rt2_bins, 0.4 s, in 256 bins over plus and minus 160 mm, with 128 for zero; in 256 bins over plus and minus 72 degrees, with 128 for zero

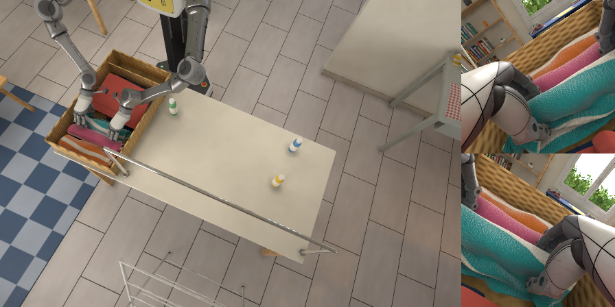R 768 -83 844, 28 10 -95, 96 -1 28, 37, tips 14 24 134, 25 77 135, 7 77 135, -11 77 131. L 769 73 843, 27 -10 -96, -96 0 -27, 37, tips 14 -23 134, 25 -76 136, 7 -76 136, -12 -77 131. Base. Camera 1134 735 2218, -35 -5 -93, -39 92 10

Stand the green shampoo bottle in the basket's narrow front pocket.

0 125 128 132 128 128 128 140 128 126 128 128 133 128 128 133 128 128 133 128 126 128 132 128 128 128 143 128 129 128 128 124 128 128 124 128 128 124 128 128 128 128
